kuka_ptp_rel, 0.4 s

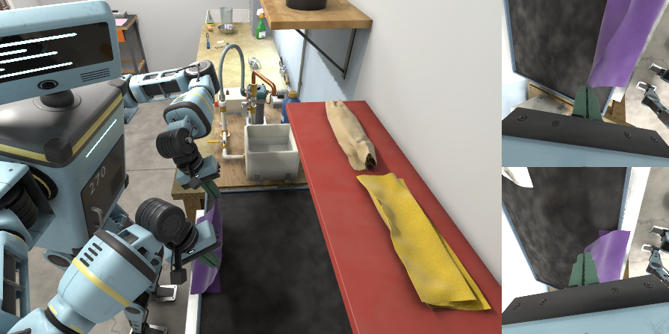R joints 99 61 -75 122 -103 81 -50, 471 -249 119, 38 14 -91, -85 -33 -41, 2. L joints 118 7 -94 104 78 -91 16, 437 -34 120, 40 6 -91, -90 -14 -41, 1. Torso joints 485. Base. Camera 590 -599 746, -6 74 -67, 100 9 0

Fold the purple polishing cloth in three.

R: PTP_REL {A1 -0.53, A2 -0.32, A3 -0.29, A4 -0.49, A5 -0.65, A6 -0.50, A7 -0.14}
R: GRIP(0.0)
L: PTP_REL {A1 -0.41, A2 0.00, A3 -0.63, A4 -0.17, A5 -0.83, A6 0.28, A7 -0.14}
L: GRIP(0.3)
